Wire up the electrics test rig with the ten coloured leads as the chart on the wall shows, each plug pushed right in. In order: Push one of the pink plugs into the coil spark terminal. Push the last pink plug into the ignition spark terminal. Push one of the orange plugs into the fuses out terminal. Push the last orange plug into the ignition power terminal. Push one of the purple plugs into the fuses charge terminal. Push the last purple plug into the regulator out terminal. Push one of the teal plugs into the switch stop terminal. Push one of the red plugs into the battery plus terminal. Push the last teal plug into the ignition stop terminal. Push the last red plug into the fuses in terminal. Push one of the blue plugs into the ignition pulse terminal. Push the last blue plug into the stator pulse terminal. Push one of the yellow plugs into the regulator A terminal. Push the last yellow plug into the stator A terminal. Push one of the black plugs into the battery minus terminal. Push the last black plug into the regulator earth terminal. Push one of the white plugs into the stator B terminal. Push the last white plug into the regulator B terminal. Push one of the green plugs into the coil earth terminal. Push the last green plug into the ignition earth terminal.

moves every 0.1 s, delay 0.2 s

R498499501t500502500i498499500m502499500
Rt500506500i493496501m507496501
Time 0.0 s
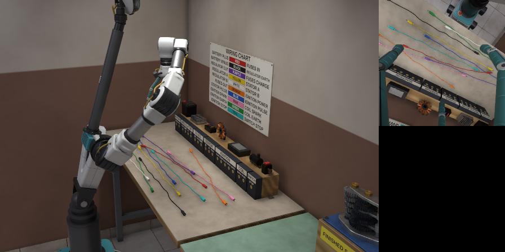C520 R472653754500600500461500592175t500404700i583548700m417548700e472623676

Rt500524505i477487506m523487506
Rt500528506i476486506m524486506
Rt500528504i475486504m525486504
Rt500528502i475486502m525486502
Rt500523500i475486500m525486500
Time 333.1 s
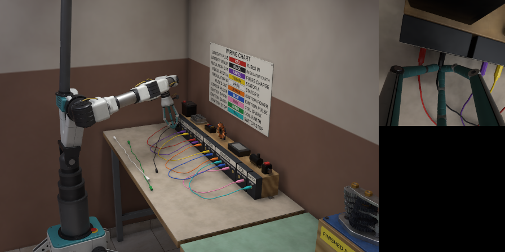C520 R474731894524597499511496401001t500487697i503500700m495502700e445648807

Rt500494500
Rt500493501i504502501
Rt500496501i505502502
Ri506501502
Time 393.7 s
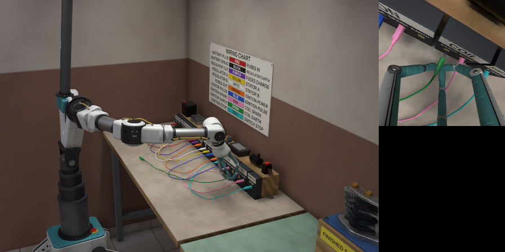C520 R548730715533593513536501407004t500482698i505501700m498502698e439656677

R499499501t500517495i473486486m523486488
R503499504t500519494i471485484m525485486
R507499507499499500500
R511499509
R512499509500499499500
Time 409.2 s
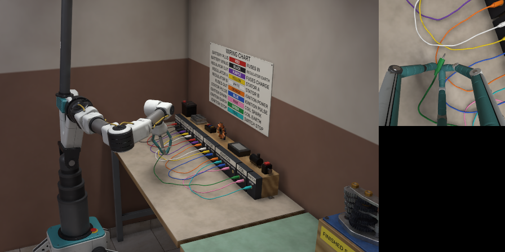C520 R470722772519593530586500448005t500482698i505501700m498502699e427660666

R562500458499518499500
R562499458499518499500
R562499458499518499500
R562500458500518499500
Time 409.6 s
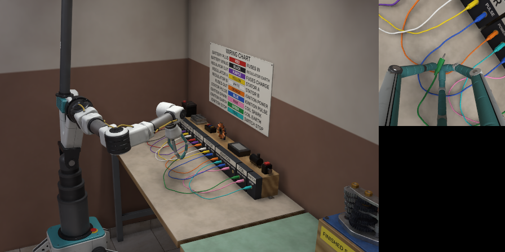C520 R491723757524594526572500430005t500482698i505501700m498502699e424661665

R562500458500518499500e512493508
R562500458500517499500e515491510
R562499459499517499500e518488514
R560502463499516499500t500519493i471485484m525485486e521489516
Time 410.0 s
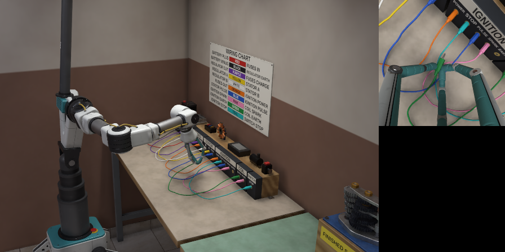C520 R512723743529594520557500418005t500482698i505501700m498502699e427660666

R556507471499514499500t500522492i468483482m528483484e525490520
R547514482499511499500t500524491i465482480m531482482e524491520
R537518494t500520493i469484483m527484485
R524516501t500517494i472485485m524485487
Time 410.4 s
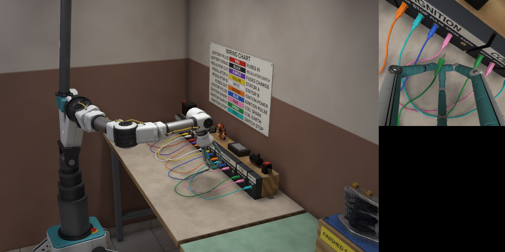C520 R532724731532594515541500409004t500482698i505501700m498502699e433656672

Rt500516495i474487487m521486489
hold
Rt500516495
R499499501500500499500
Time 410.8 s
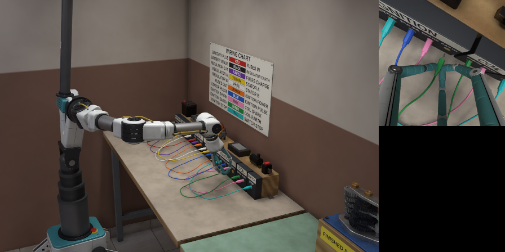C520 R542730729533594512536500407004t500482698i505502700m498502699e439654677

hold
hold
R500498503501501500500t500518494i472485485m524485487
R503497505501502500500t500519494i470484484m526484486
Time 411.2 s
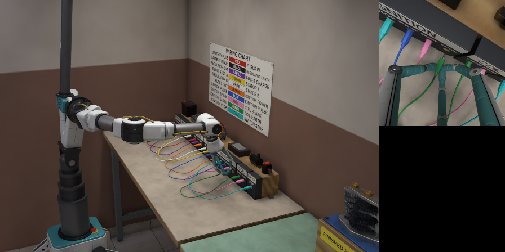C520 R542730729533593512536499407004t500482698i505502700m498502699e439654677

R506497507t500520493m526484485
R509497507
R510498507
R509499507501500499500
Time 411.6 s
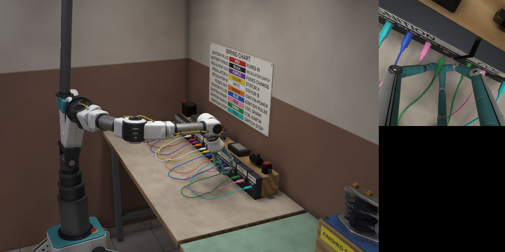C520 R544730730534593512535500406004t500482698i505501700m498502699e440654678

R504501504502500495500t500521493i468483482m528483484
R500503500503500492500t500524491i465481479m532481481
R497502498503500492500t500527490i463479477m536479478
Rt500529489i461478475m538478476
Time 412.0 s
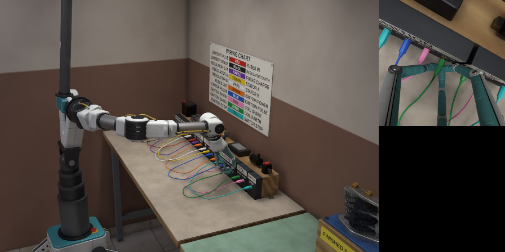C520 R546730732534593513534500406004t500482698i503502700m496502699e442654680

hold
hold
hold
Rt500489500i504503500m495502501
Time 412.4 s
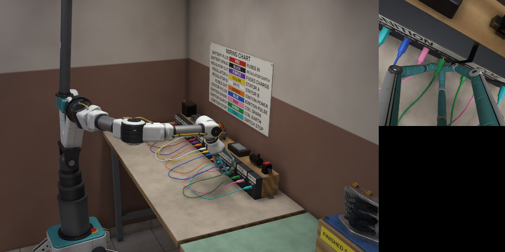C520 R546731731540590515534500406003t500483698i504501700m497502699e439656677

hold
Rt500490500
Rt500495500
Rt500500501
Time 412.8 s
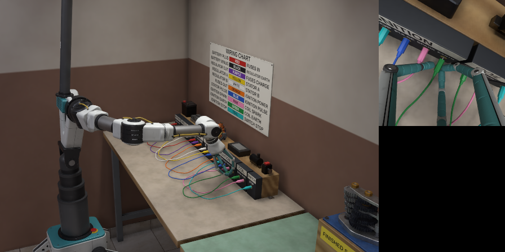C520 R546731731540590515534500406014t500473698i507503700m494503699e439656677

Rt500502502
hold
hold
hold
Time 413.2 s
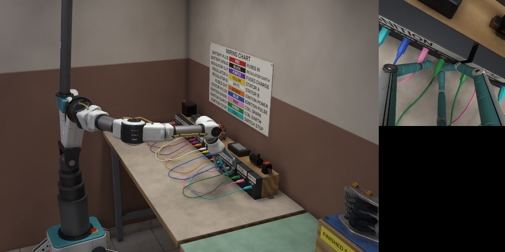C520 R546731731540590515534500406017t500473699i508504700m493504700e439656677

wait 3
R498497500
hold
hold
R498498501
hold
hold
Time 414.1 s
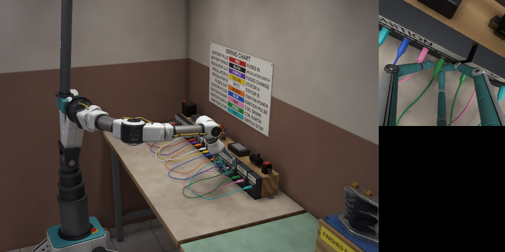C520 R546731731540590515534501406016t500473700i508504700m493504700e439656677

R494498501497507505500t500505500i495497500m505498500
R491498502494514511500
R489498503493520515500t500505500i495498500m504498500
R489498503493520516500t500505500
R491498501495515512500t500505500i497499499
Rt500506500
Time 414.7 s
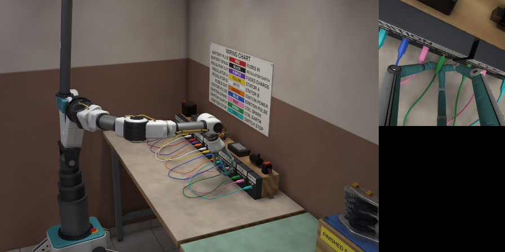C520 R544731731533594507524499403009t500478700i506503701m495503700e443653681

Rt500506500m503498499
Rt500501500m506497499
Rt500506498i489494496m510494496
Rt500511496i483491493m515492493
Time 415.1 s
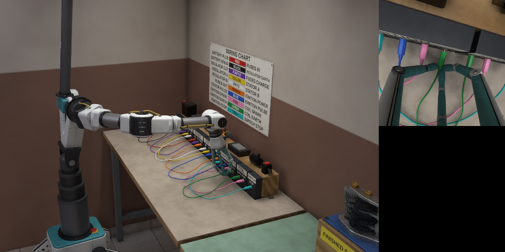C520 R542731731524597499511497401005t500485700i506503701m496502700e447651686

Rt500509497i486493494m512493494
Rt500510496i484493493m514493493
R499497500t500511496i482492492m516492492
R500496500t500512496i481491491m517491492
R503496501m518491492
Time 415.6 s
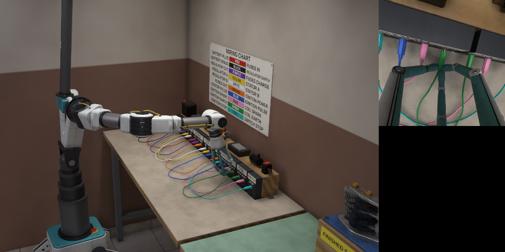C520 R542731731524597499511497401002t500486699i505501700m497501700e447651686

R506496504t500512496i480490491
R509496506t500513496m519490491
R512496508t500515495i478488489m522488489
R513496509t500516494i477487488m525487488
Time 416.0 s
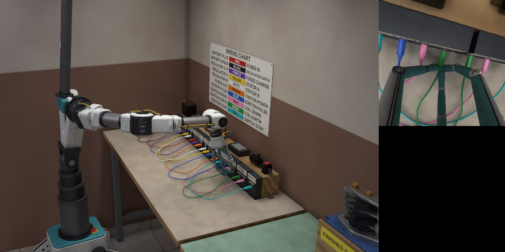C520 R542731731523597499511497401002t500487699i504501700m496502700e447651687

R513496509
R506497504
R497499497e496500494
R495498496e494499492
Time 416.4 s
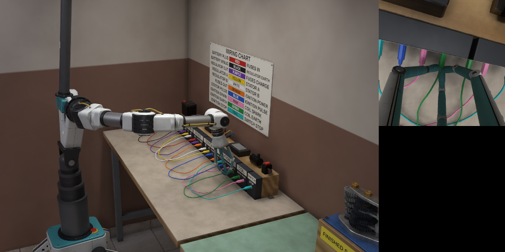C520 R544731732522598499511496401002t500489698i502504700m494504701e450651690

hold
hold
R498498500500501500500
hold
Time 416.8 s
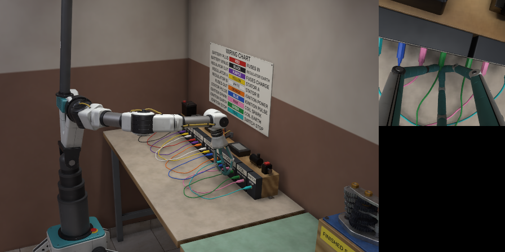C520 R544731731524597499511497401001t500488698i503502700m496502701e448650688

hold
Rt500495499i504502499m496502499
Rt500497498
Rt500497498
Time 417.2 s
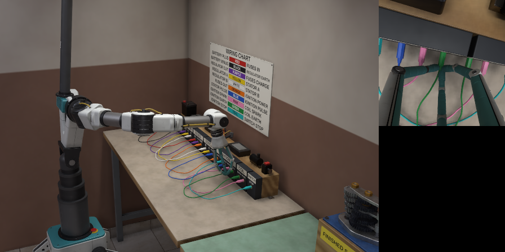C520 R543731731523597499511497401001t500487698i504502700m496502701e448650688

Rt500494500i501501500m498501500
Rt500491501
Rt500492502
Rt500496502
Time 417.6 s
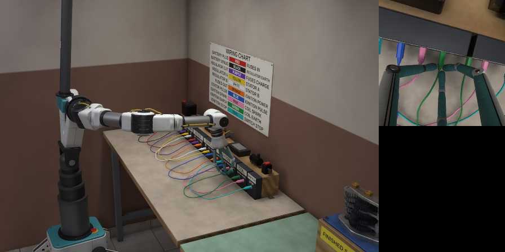C520 R543731731523597499510497401011t500480696i507504699m493504700e448650688

Rt500498502
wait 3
R492488498t500503500i513508500m484508500
R484476495t500498500i518511500m476513499
R470462493t500491500i520512500m478513499
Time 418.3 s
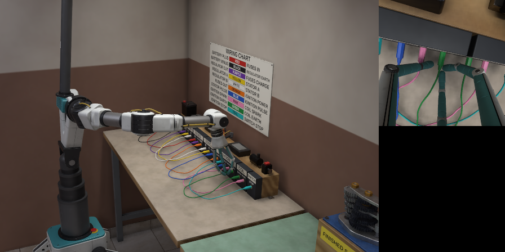C520 R543731731523597499510497401016t500473699i507504699m493504700e448650688

R456455494i512507500m490506500
R445457505500500501500
R437462519500500502500m501499501
R434469532
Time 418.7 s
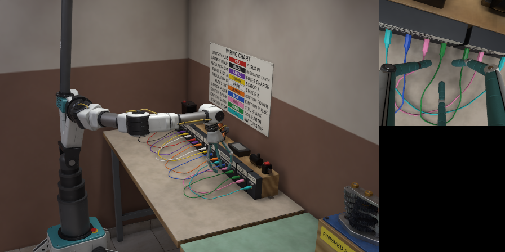C520 R536722729524597499510497401055t500466699i529517700m469518699e443649682

R433473541500500503500
R434475544500500503500e495495497
R434476545501500504500e499491501
R434476546
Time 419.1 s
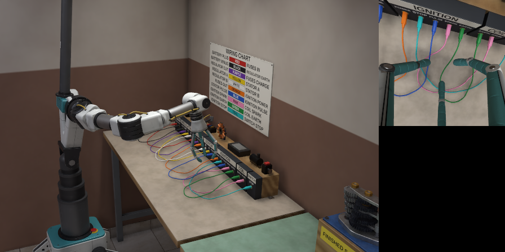C520 R516711737523597500511497401056t500465699i530517700m470517700e436650675

R433476546501500503500
R433476546501500503500
R433476545500500503500
R433477545500500504500e511478517
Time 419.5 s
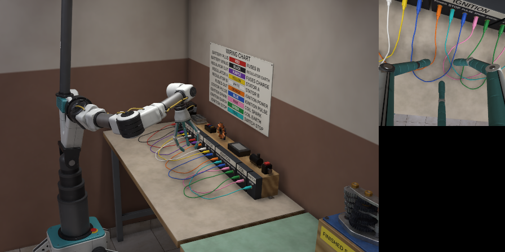C520 R495704752520598500510498401056t500465699i530517700m470517700e437647676

R433477545
R435477545501500503500
R437478543501500503500
R446481536501500503500
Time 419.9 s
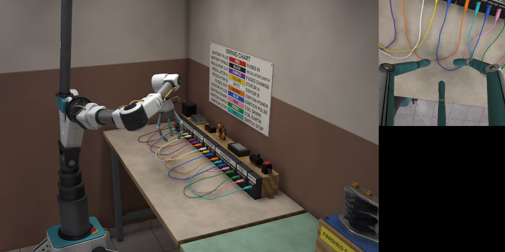C520 R474696766517598500510498401056t500465699i530517700m470517700e440639682

R458485528e507480519
R474491517
hold
hold
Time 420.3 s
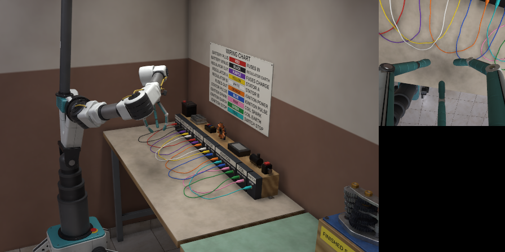C520 R456690779515599501510499401056t500465699i530517700m470517700e445631691

hold
R498499500
hold
hold
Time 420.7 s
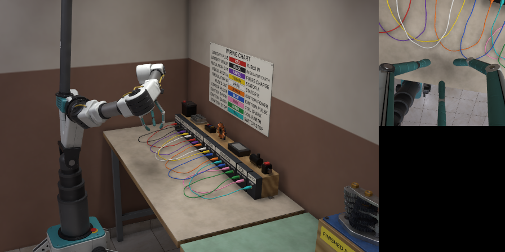C520 R453689781515599501510500401056t500465699i530517700m470517700e445629692

hold
hold
hold
hold
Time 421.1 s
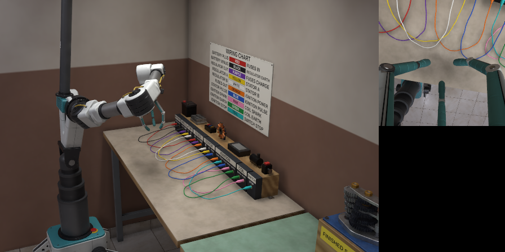C520 R453689781514599501510500401056t500465699i530517700m470517700e445629692

hold
hold
hold
hold
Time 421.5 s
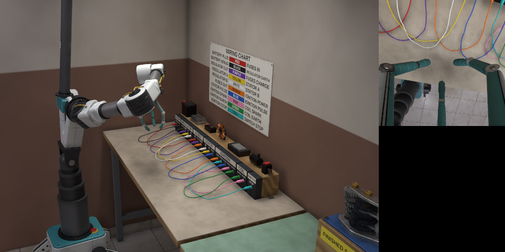C520 R453689781514599501510500401056t500465699i530517700m470517700e445629692

done
